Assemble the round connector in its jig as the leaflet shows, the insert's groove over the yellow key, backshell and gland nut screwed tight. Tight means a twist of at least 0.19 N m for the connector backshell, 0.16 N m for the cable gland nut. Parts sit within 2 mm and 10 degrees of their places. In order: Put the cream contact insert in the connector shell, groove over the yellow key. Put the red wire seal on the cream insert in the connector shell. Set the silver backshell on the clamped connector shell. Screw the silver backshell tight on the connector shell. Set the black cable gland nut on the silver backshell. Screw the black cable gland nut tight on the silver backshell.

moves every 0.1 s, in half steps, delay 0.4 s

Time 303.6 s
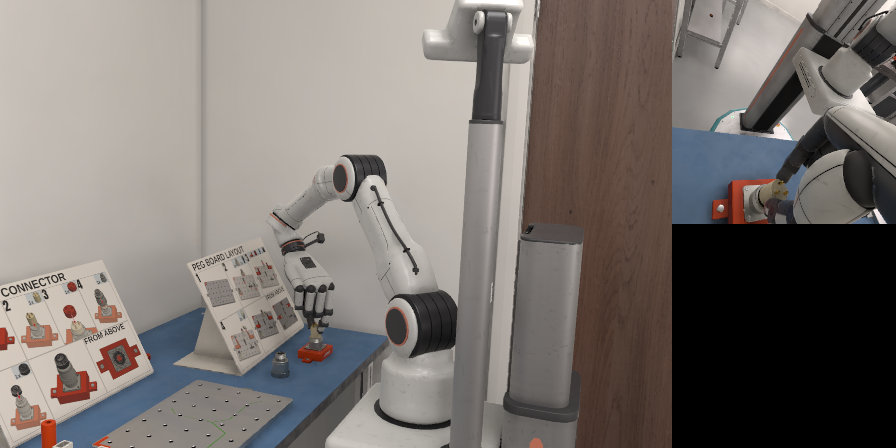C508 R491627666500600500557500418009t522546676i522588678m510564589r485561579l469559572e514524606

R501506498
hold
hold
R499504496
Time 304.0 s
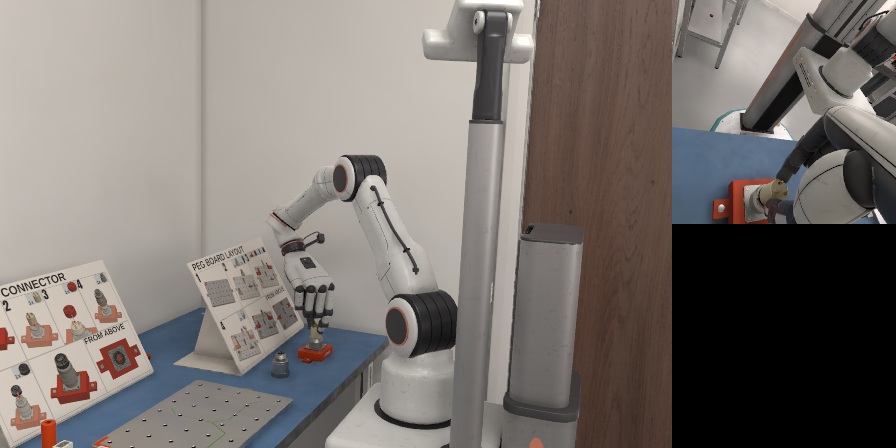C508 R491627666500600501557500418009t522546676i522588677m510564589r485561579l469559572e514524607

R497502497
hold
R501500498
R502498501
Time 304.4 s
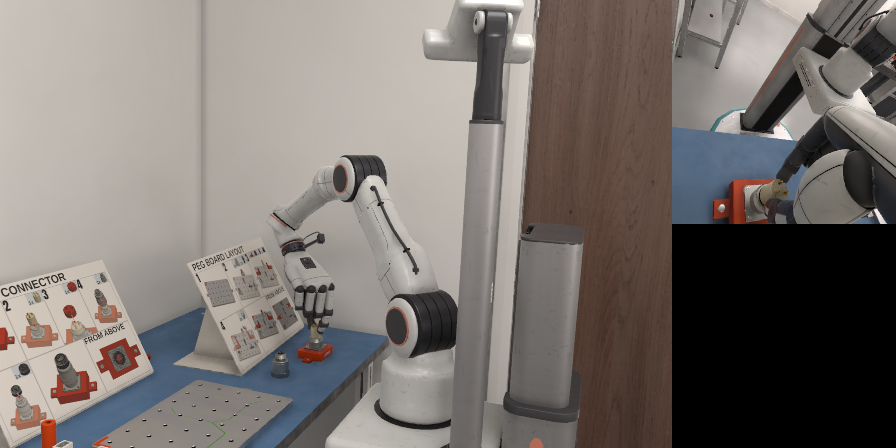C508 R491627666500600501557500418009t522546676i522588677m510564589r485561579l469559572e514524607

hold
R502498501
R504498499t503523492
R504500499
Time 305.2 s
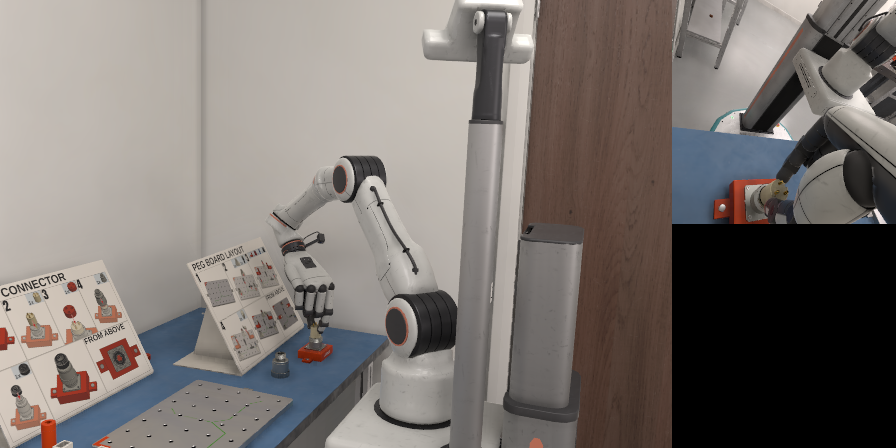C508 R491627667500600500557500418009t522546676i522589678m510564589r485561579l469559572e514525607

R501506498
hold
hold
hold
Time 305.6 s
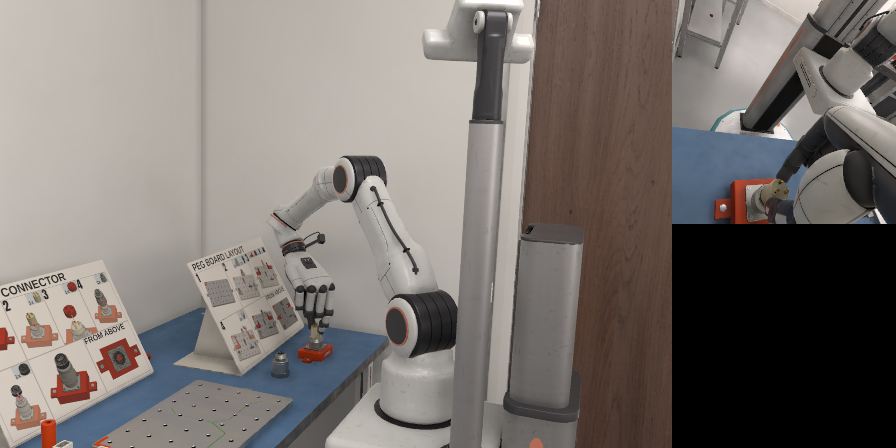C508 R491627667500600500557500418009t522547676i522589678m510564589r485561579l469559572e514525607

R501504498498500501500
hold
R501506498499500502500
R501502496
hold
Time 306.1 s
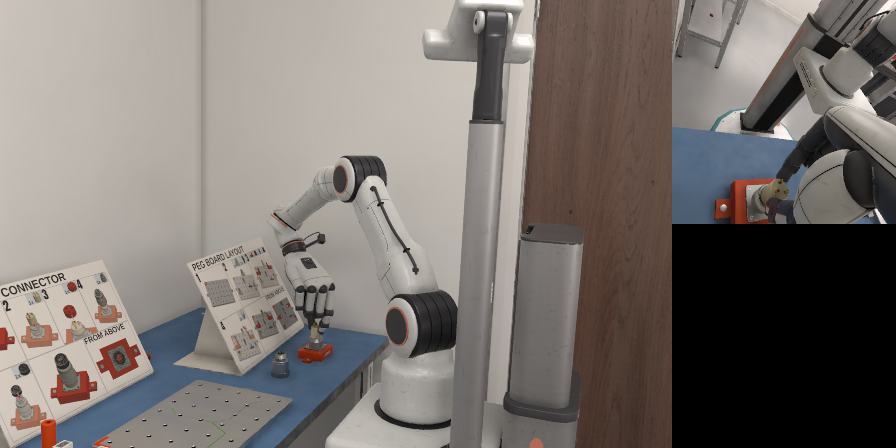C508 R491627667500600500557500418009t522547676i522589678m510564589r485561579l469559572e514525607

R499502498
R499498498
hold
R498500499
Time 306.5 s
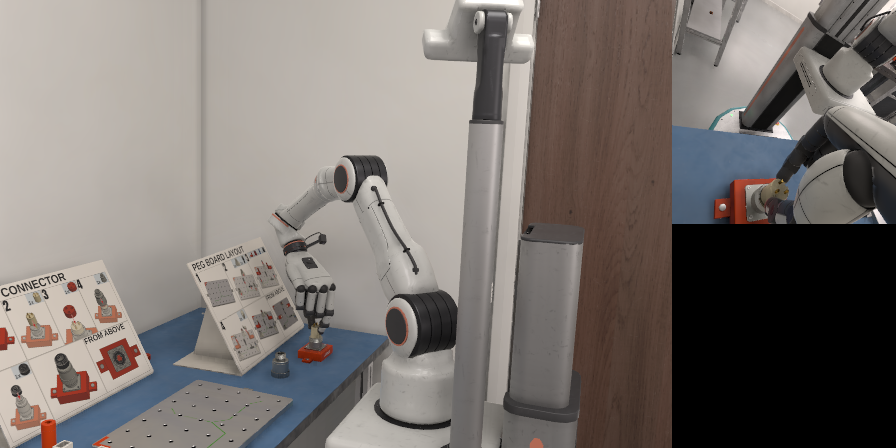C508 R491627667498600500557501418009t522546676i522589678m510564589r485561579l469559572e515525607

R502498501
hold
R502500501
R501504498
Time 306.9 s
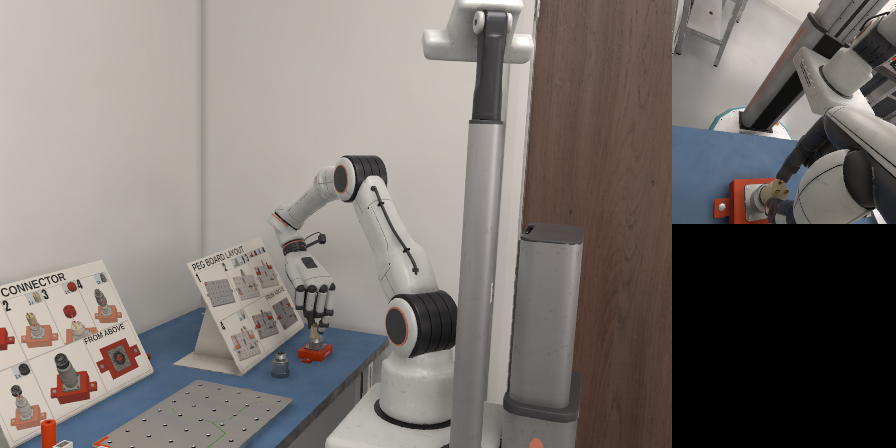C508 R491627667499600500557500418009t522546676i522589678m510564589r485561579l469559572e515525607

R501506498
hold
R501504496t503522494
R503502497
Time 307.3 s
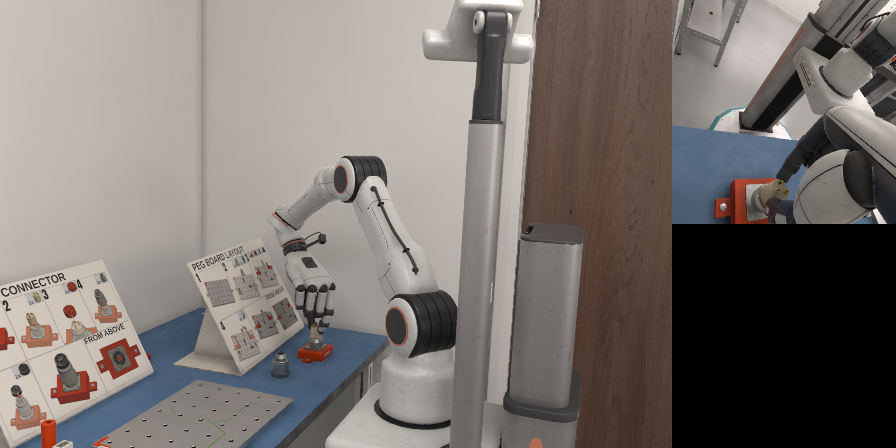C508 R491627667499600500557500418009t522547676i522589678m510564589r485561579l469559572e515525608

R504500495
hold
R502500494
hold
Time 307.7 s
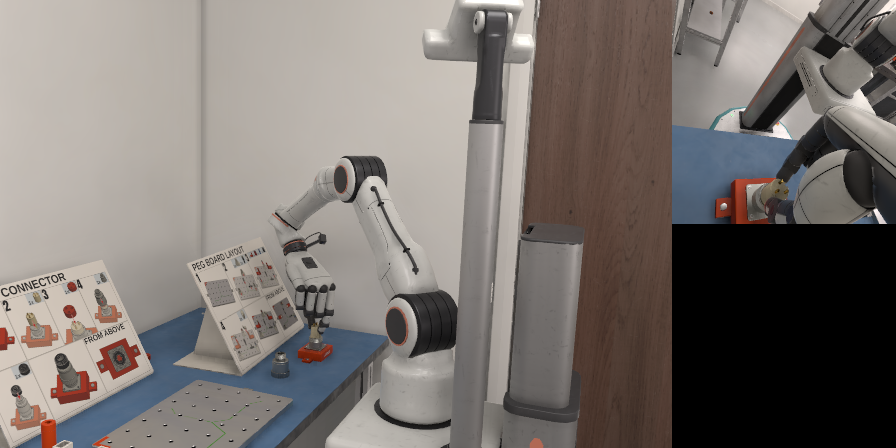C508 R491627667499600500557501418009t522546676i522589678m510564589r485561579l469559572e515525607

R502498494
R502496494
R502500494
hold
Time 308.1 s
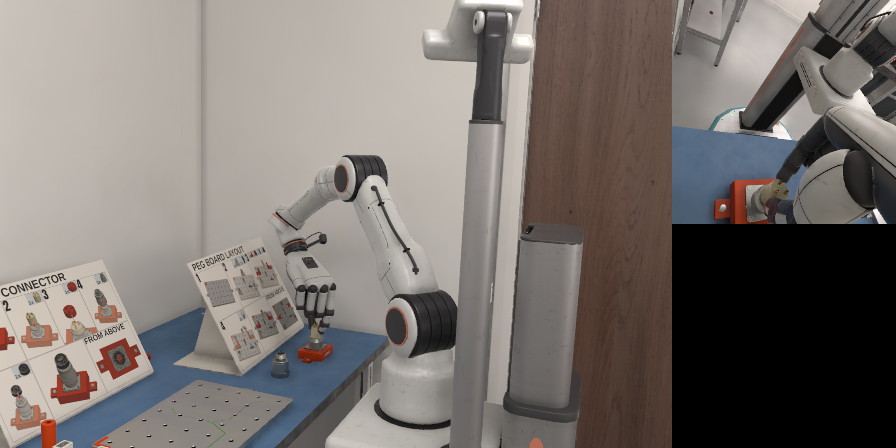C508 R491627667498600500557501418009t522546676i522589678m510564589r485561579l469559572e515524607

R501504496
R501504498
R500504500
hold
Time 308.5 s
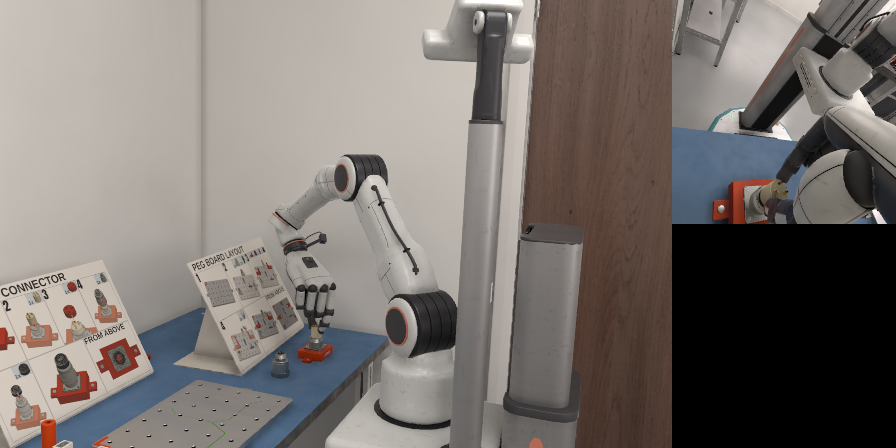C508 R491627666499600500557501418009t522546677i522589677m510564589r485561579l469559572e515524607

R498500499
hold
R498500499
R496498501
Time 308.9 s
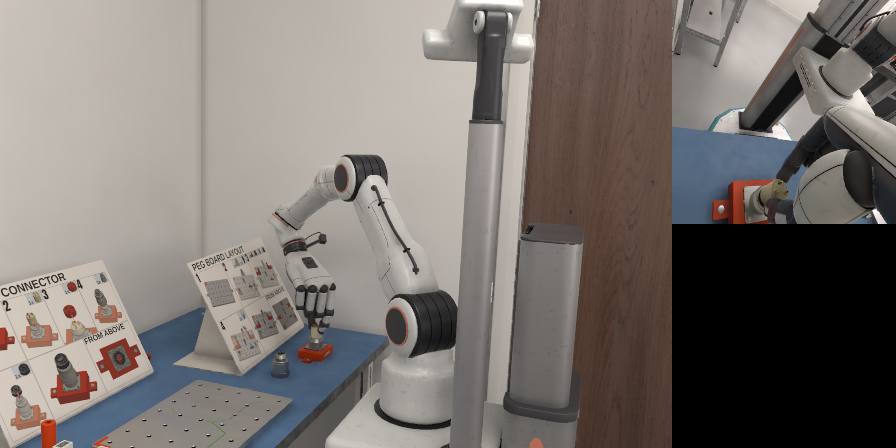C508 R491627666499600500557500418009t522546677i522589677m510564589r485561579l469559572e515524607

R498500501
hold
R500502500
R498504499
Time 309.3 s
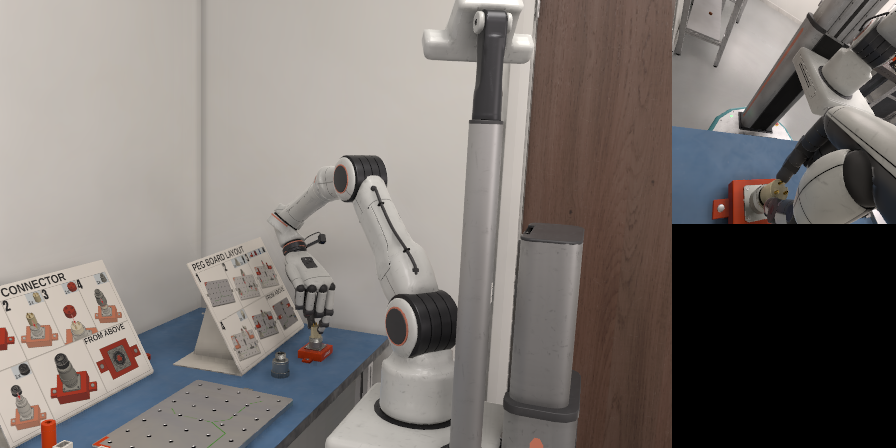C508 R491627666499600499557500418009t522546677i522589678m510564589r485561579l469559572e515525607

R499504498
R501506498
hold
hold
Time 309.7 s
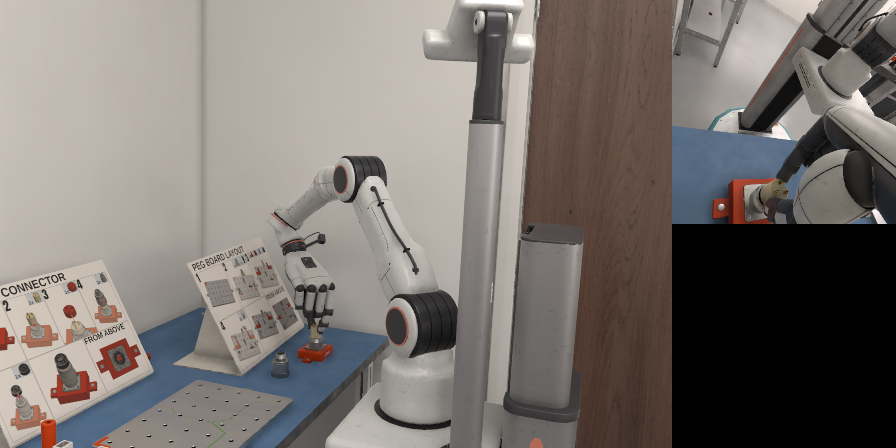C508 R491627666499600499557500418009t522546677i522589678m510564589r485561579l469559572e515525607

R498502501
R497502503
R499500504
R501498504
R499500502
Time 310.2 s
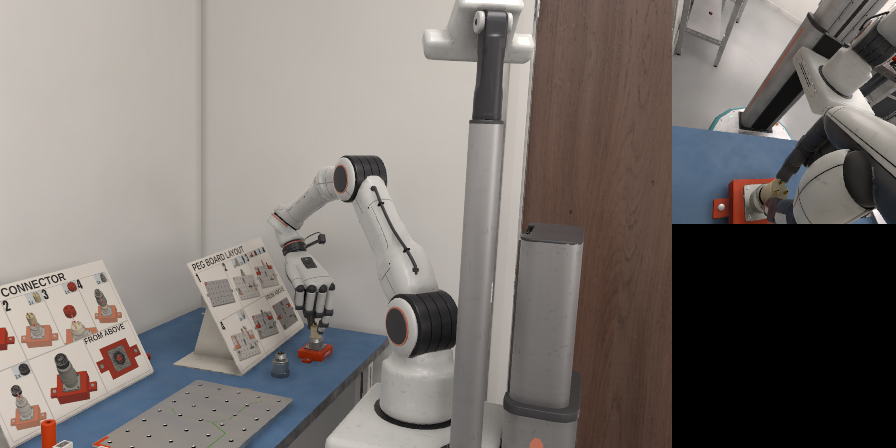C508 R491627666499600500557500418009t522546677i522589677m510564589r485561579l469559572e515525607

R501502498
R504504495
hold
R501504496
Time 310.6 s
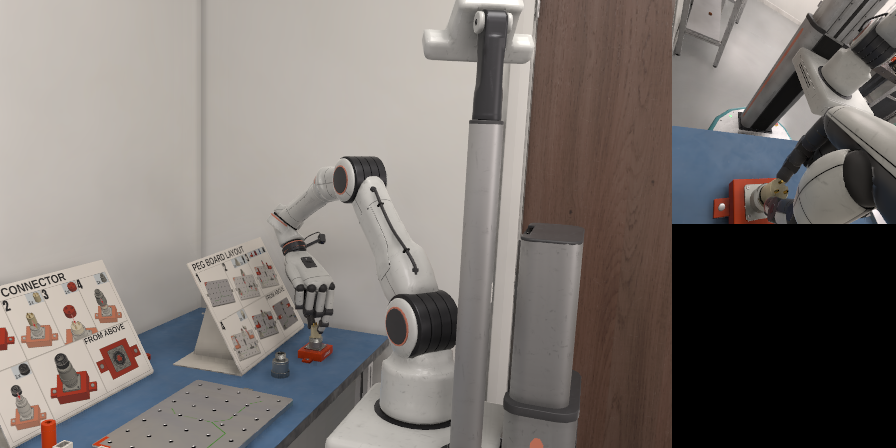C508 R491627667499600499557500418009t522547677i522589678m510564589r485561579l469559572e514525608

R501504498
R504502499
hold
R503500497
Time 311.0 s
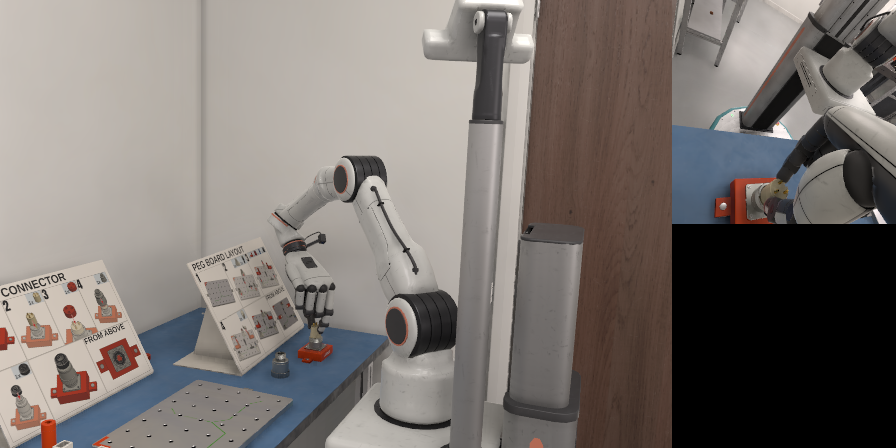C508 R491627667499600500557501418009t522547677i522589678m510564589r485561579l469559572e515525607

R504498495
R505498497
R505498497
R505498497
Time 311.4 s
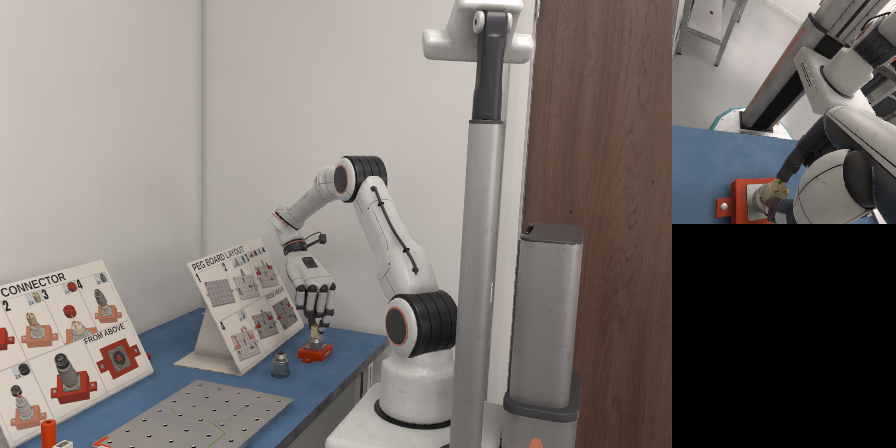C508 R491627667498600500557501418009t522547677i522589678m510564589r485561579l469559572e515525607

R505500497
R503502497
R503504497
hold
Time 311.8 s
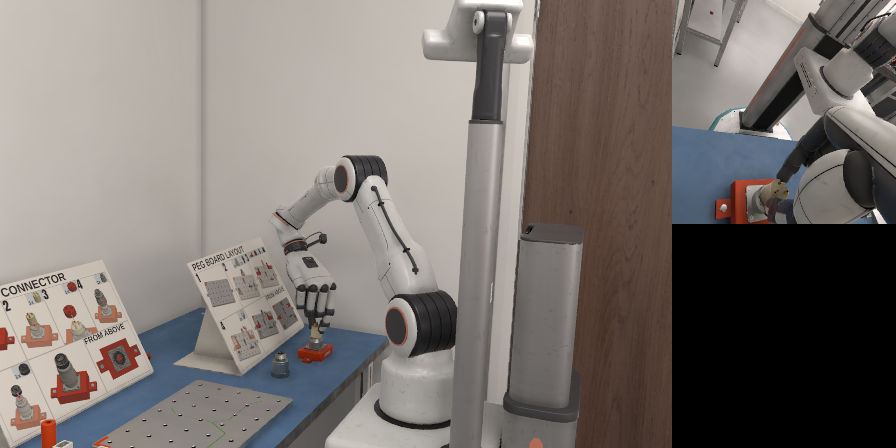C508 R491627667498600500557501418009t522546677i522589678m510564589r485561579l469559572e515524607

R502504499
R502506499
R502506499
hold
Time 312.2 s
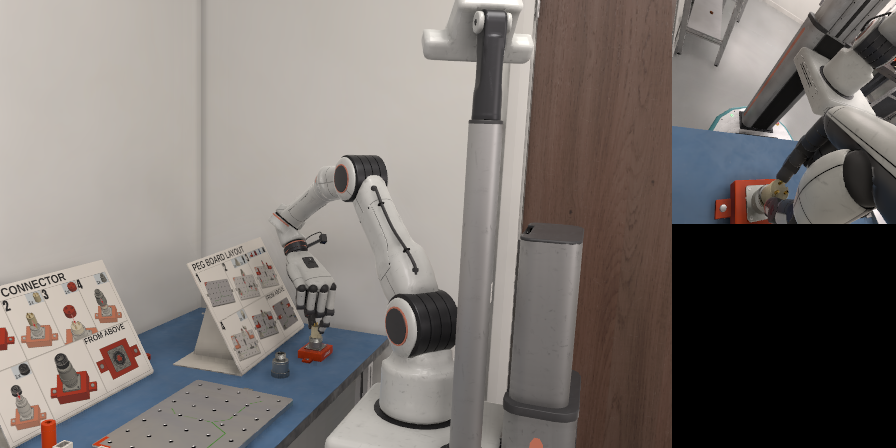C508 R491627667498600500557501418009t522546677i522589677m510564589r485561579l469559572e515524607

R505502495
R506502493
R504502495
R504500493
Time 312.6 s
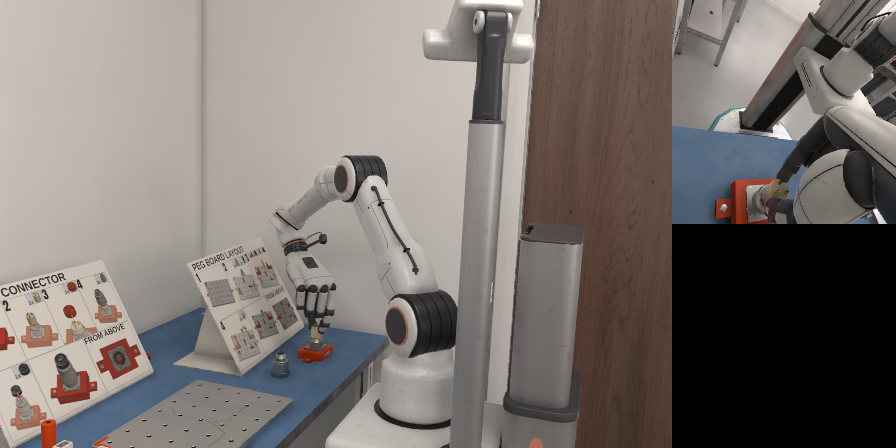C508 R491627667498600500557501418009t522546677i522589678m510564589r485561579l469559572e515525607

R505498495
R502502499
hold
R502504499t503524492
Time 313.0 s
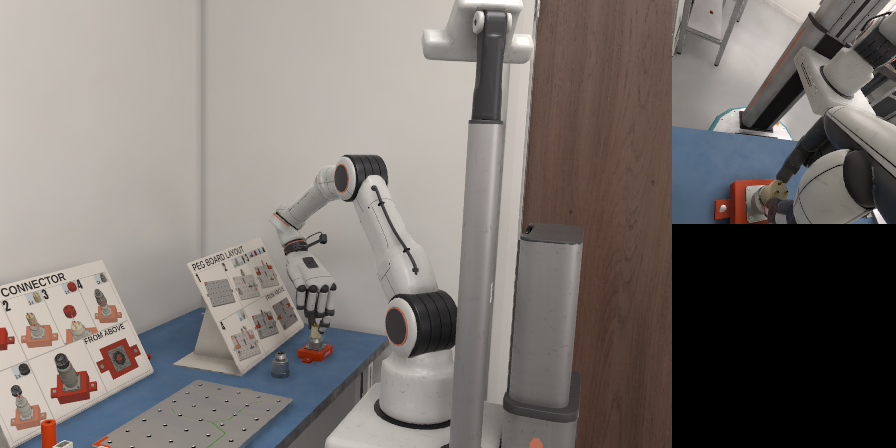C508 R491627667498600500557501418009t522546677i522588677m510564589r485561579l469559572e515524607

hold
R501504496
R502502492
R501500490
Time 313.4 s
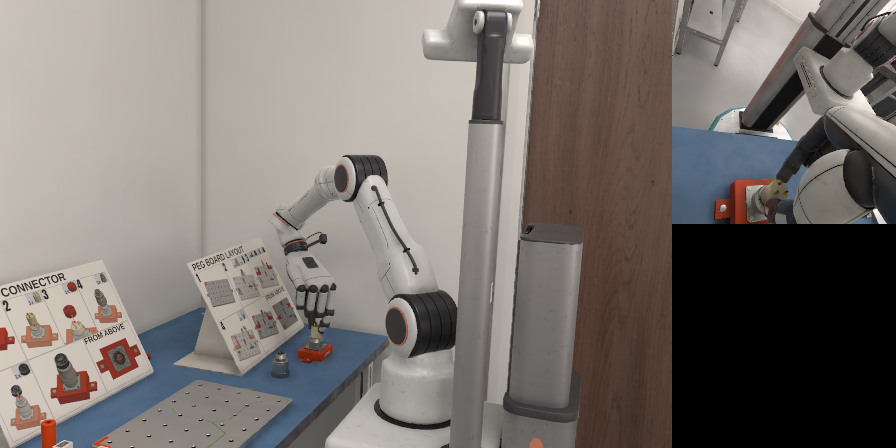C508 R491627667498600500557501418009t522546677i522588677m510564589r485561579l469559572e515524607

hold
R502498494
R501500496
R501502498
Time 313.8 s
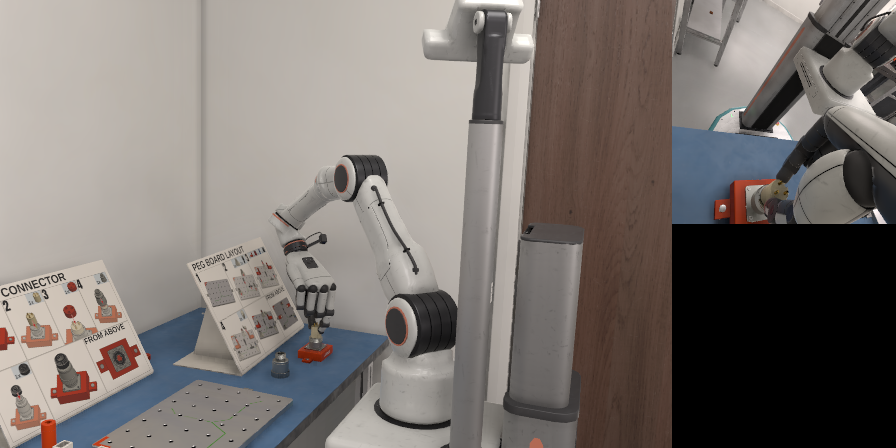C508 R491627667498600500557501418009t522545677i522588677m510564589r485561579l469559572e515524607

R501504498
hold
R501504498
hold
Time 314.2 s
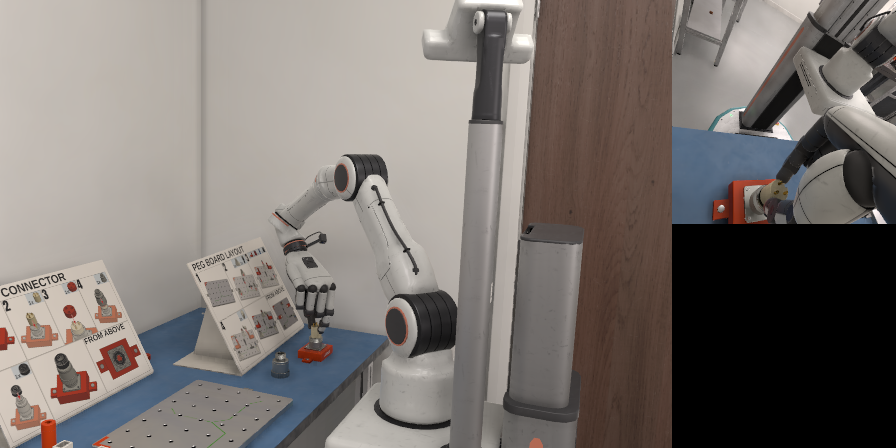C508 R491627666499600500557501418009t522545677i522588677m510564589r485561579l469559572e515524607

R497502495
R497500497
R496500499
R498498499
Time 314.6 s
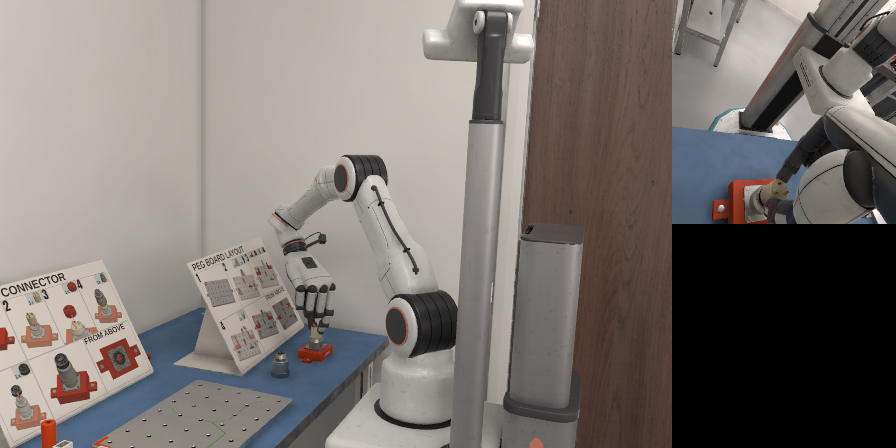C508 R491627666499600500557500418009t522546677i522588677m510564589r485561579l469559572e515524607

R496498499
R495498503
R496498505
R499500502
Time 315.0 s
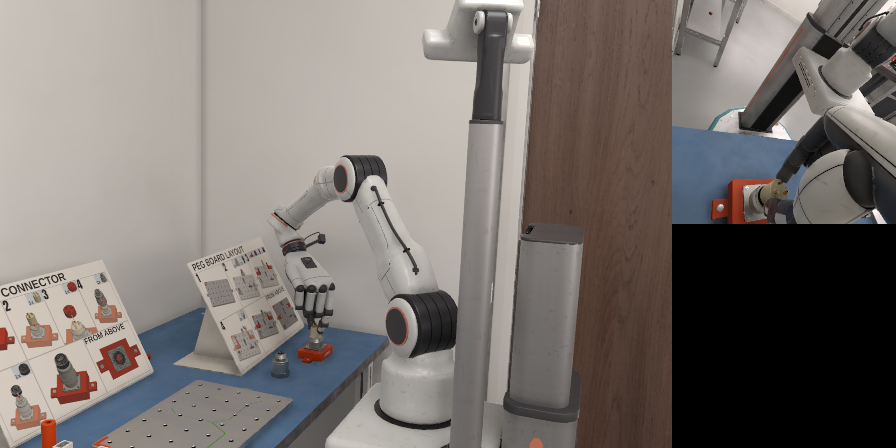C508 R491627666499600499557500418009t522546677i522588677m510564589r485561579l469559572e515525607

R502502499
R503504497
R503504497
R503504497
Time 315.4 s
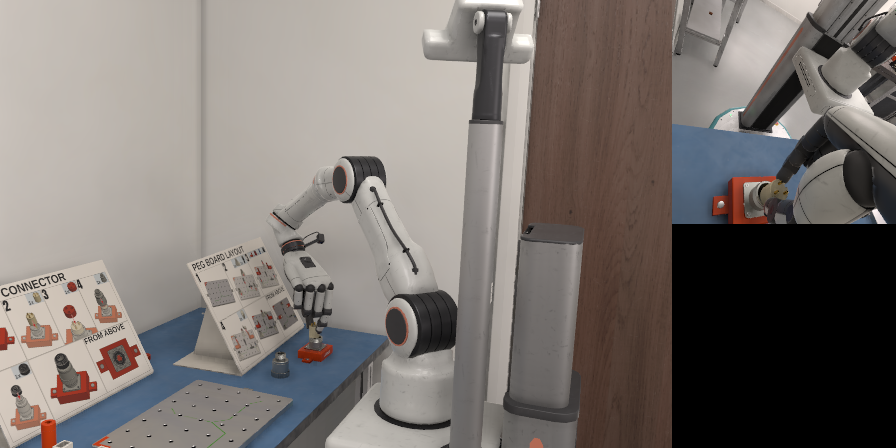C508 R490627667499600499557500418009t522546677i522588677m510564589r485561579l469559572e514525608

R505504495
R507502498
R504500499
R502500501
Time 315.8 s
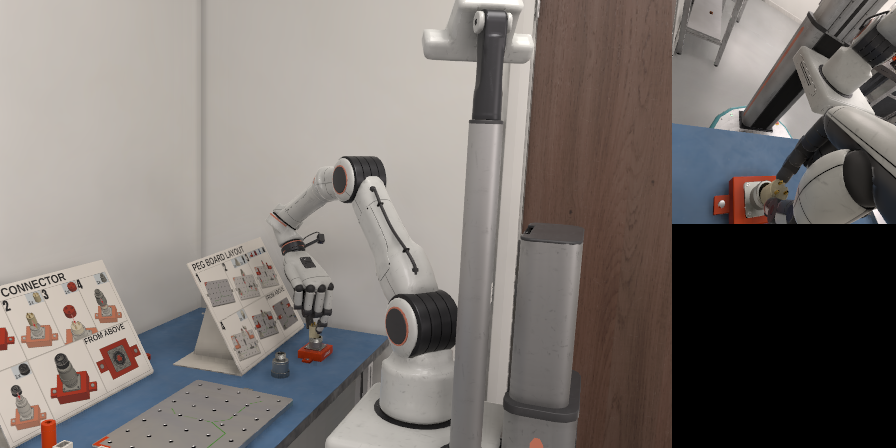C508 R490627667499600500557501418009t522546676i522588677m510564589r485561579l469559572e514525607

R501498502
R502500501
R501502498
R501504498
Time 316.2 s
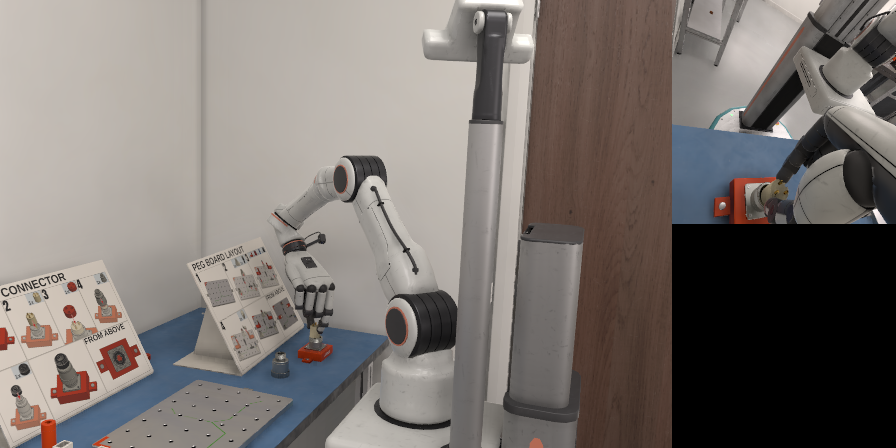C508 R491627667498600500557501418009t522546676i522588677m510564589r485561579l469559572e515525607

R501504498
hold
R502502499
R504500499
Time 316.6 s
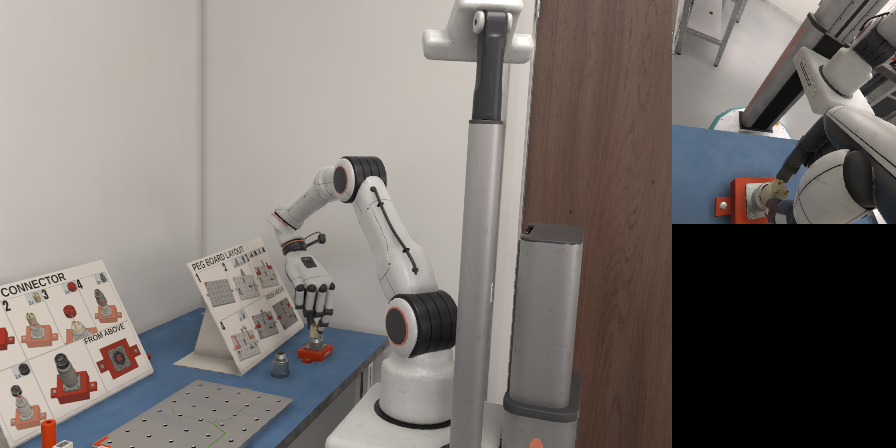C508 R491627667499600500557500418009t522546676i522588677m510564589r485561579l469559572e515525608

hold
R504500499
R506498500
R504500499
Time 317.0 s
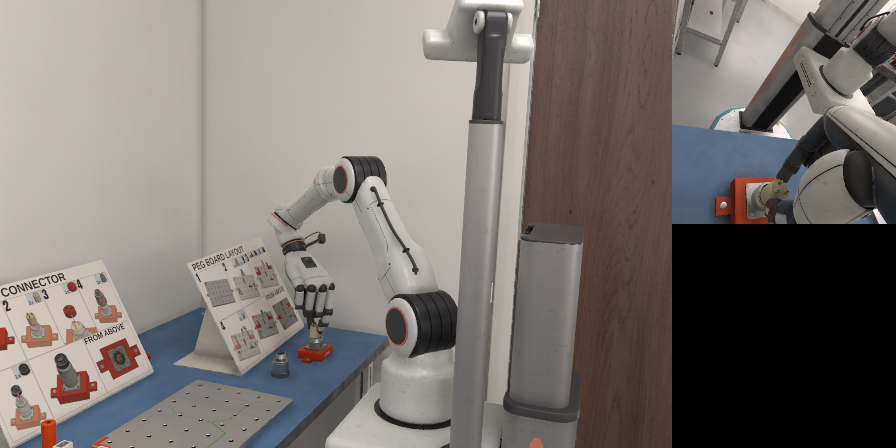C508 R491627667499600500557501418009t522546676i522589677m510564589r485561579l469559572e515525608

R501502498
R501504498
hold
hold
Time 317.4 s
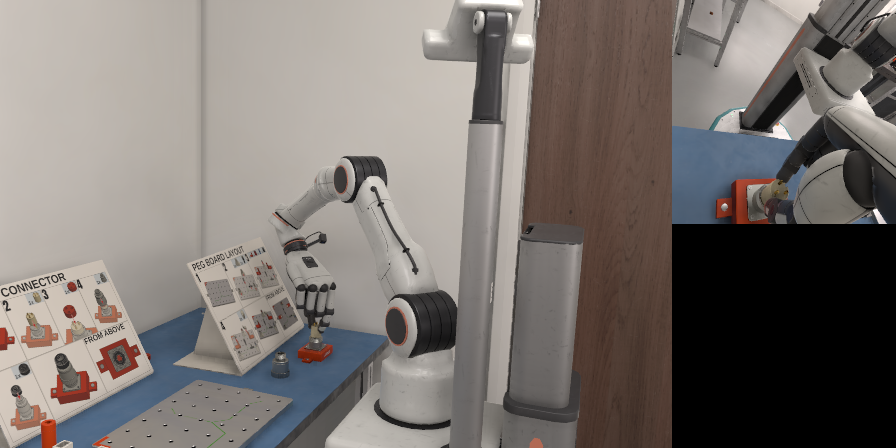C508 R491627668499600499557500418009t521546676i522589677m510564589r485561579l469559572e515525608

R501504498
R501506498
hold
hold
hold
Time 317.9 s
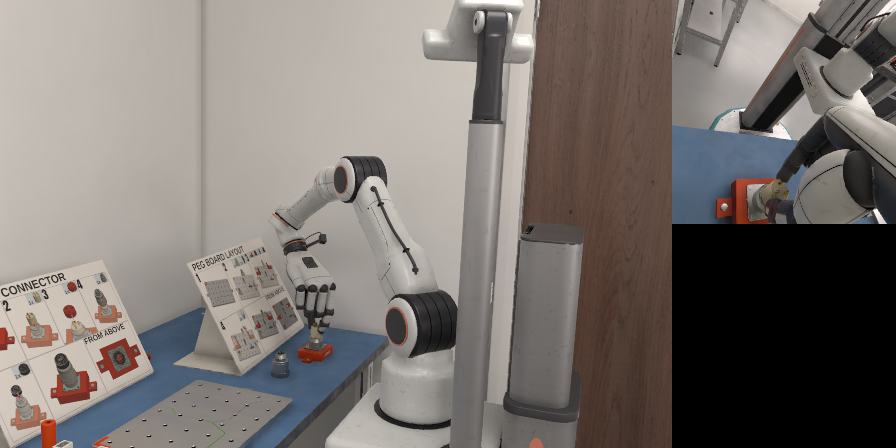C508 R491627667499600500557500418009t521546676i522589677m510564589r485561579l469559572e515525608

R501504498498500499500
hold
R501506498498500501500t504523492i503478493
R502504501
R502502499
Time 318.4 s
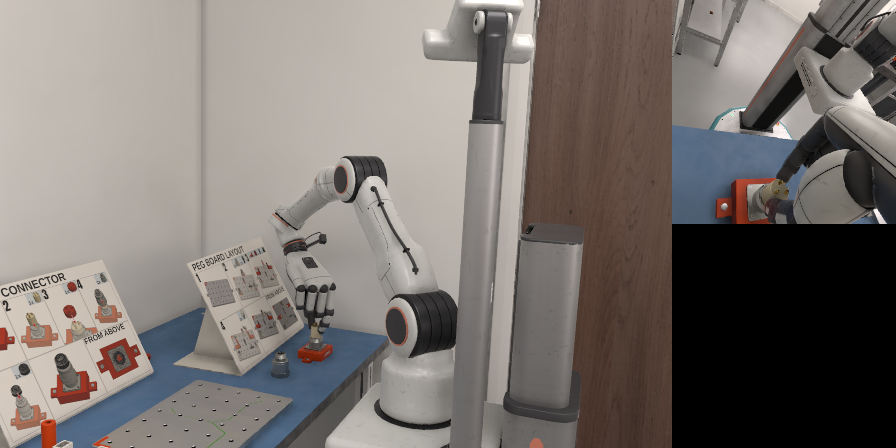C508 R491627667499600500557500418009t521546676i522589678m510564589r485561579l469559572e515525608

hold
hold
hold
R499500496500492500500
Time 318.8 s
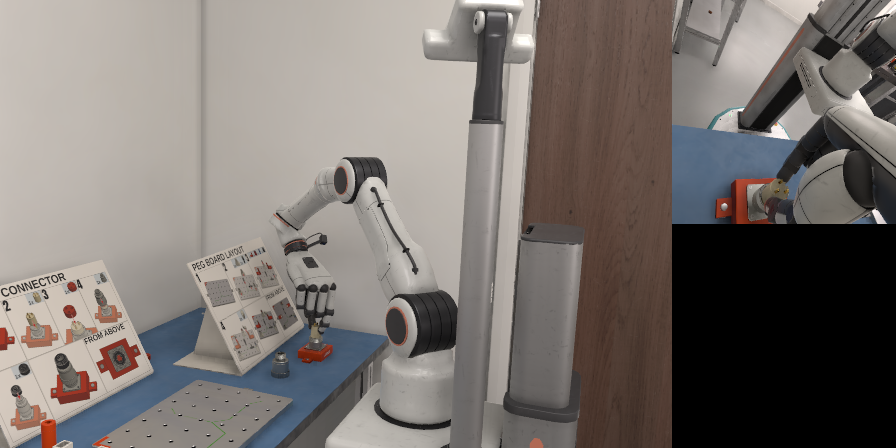C508 R491627668498600498557500418008t522547676i522590678m510564589r485561579l469559572e515526608

R498500491500482500500
R498502491501486498500
R499502496501494498500
R501504498
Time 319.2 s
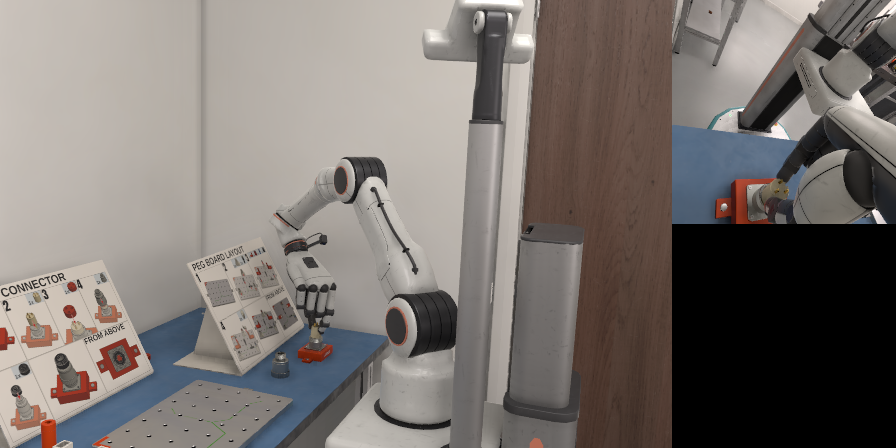C508 R491627667498600498557500418008t522547676i522589678m510564589r485561579l469559572e515526608

R501506496
R499510496
R501498498500500500500t501521493i504476492
hold
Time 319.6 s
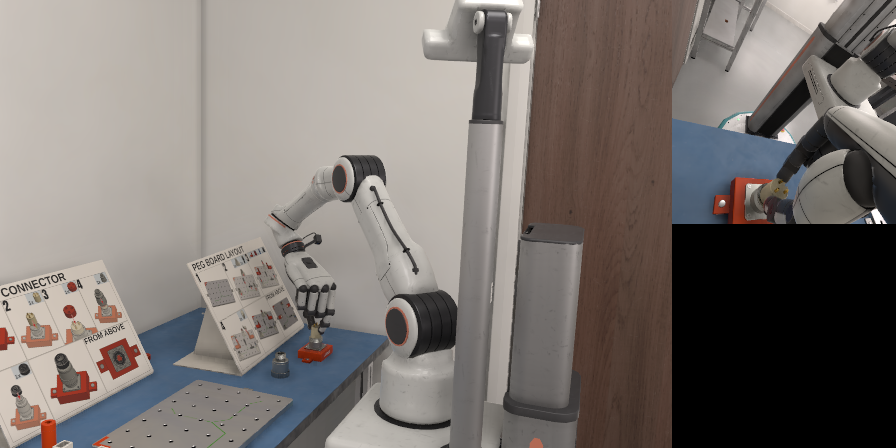C508 R491627667499600498564500423008t523547676i522590678m510564589r485561579l469559572e514525607

hold
hold
hold
hold
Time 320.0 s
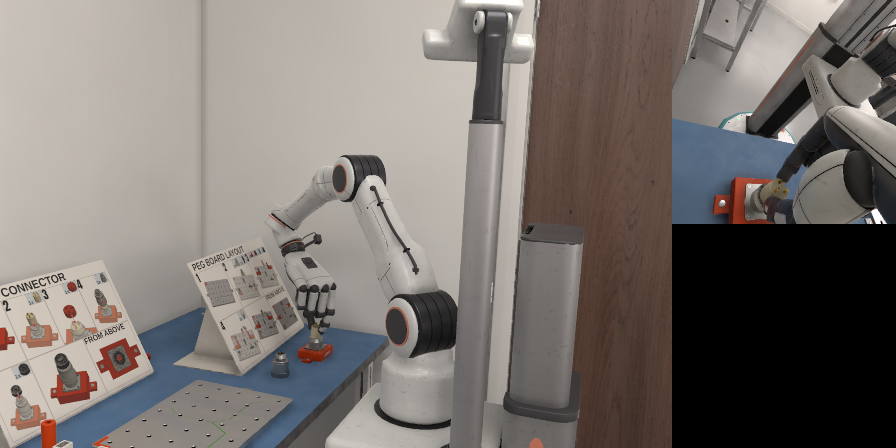C508 R491627667498600499564500423008t523547676i522590678m510564589r485561579l469559572e514524607

R503482503500482506500
R507464512501464511500
R510462517502450513500
R509474519502442513500
R507480519502438513500
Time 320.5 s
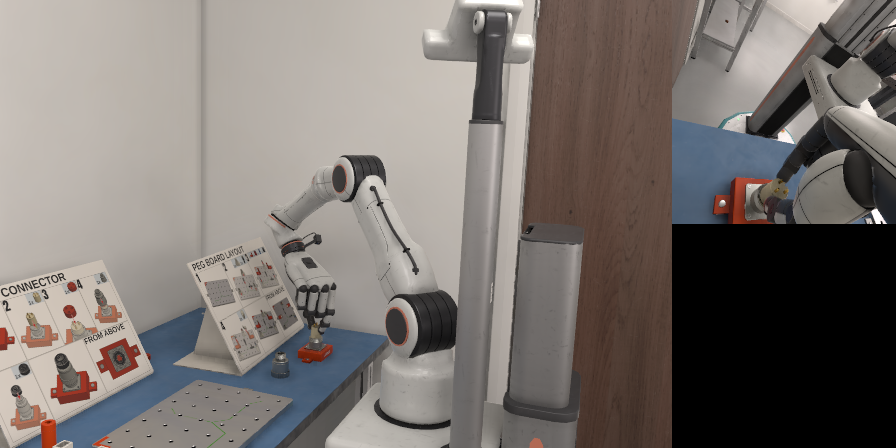C508 R491627667498600498565500424008t523547676i522590678m510564589r485561579l469559572e514524607

R503482518501436511500
R502484515502434509500t500521493
R500486515502434507500
R499486512501436504500
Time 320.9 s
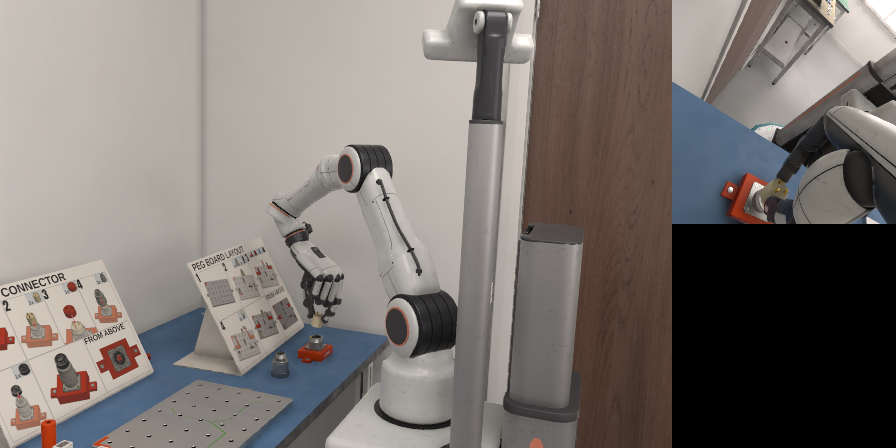C508 R492620672486599496592511462008t523547676i522590678m510564589r485561579l469559572e518517599

R495486509501434504500
R494486507501434502500
R495484505499434502500
R491486502499436502500
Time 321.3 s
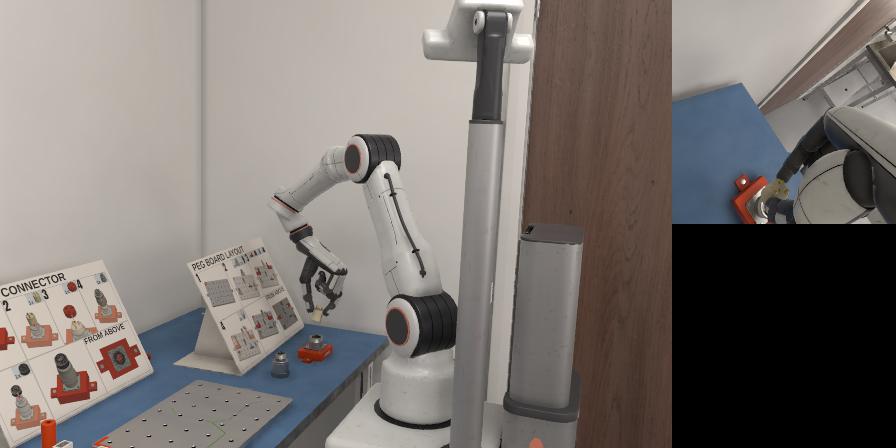C508 R492617675484598489598517505008t522547676i522590678m510564589r485561579l469559572e520513593

R490488499499436502500
R491490495498436501500
R491488493498436501500
R490488493499436502500
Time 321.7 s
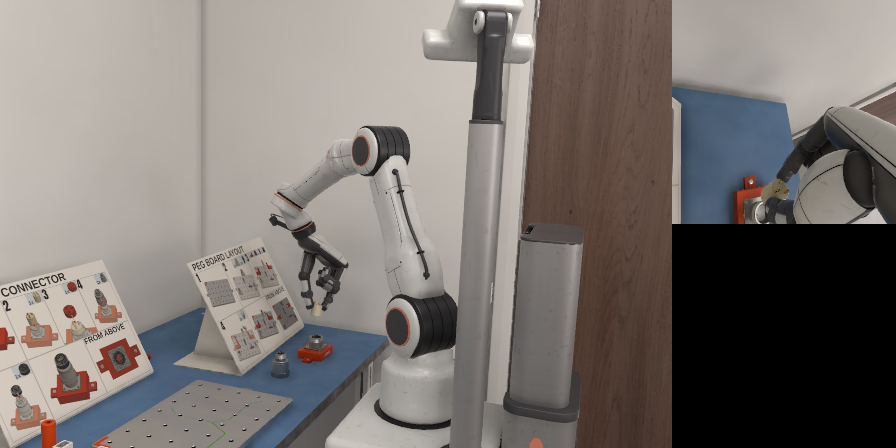C508 R491615676490597480583519552008t522547676i522590678m510564589r485561579l469559572e524508586

R490490491499436502500
R492490491498436506500
R495488495500436508500
R496486499501440511500
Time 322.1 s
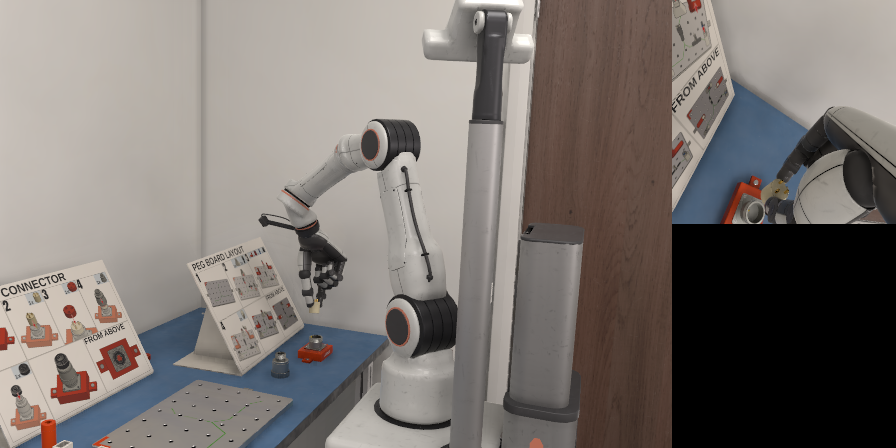C508 R489613675501597475547522585008t522547676i522590678m510564589r485561579l469559572e528505579

R498486501501446513500
R504488501501450511500
R508492500502450507500
R509496498501452504500
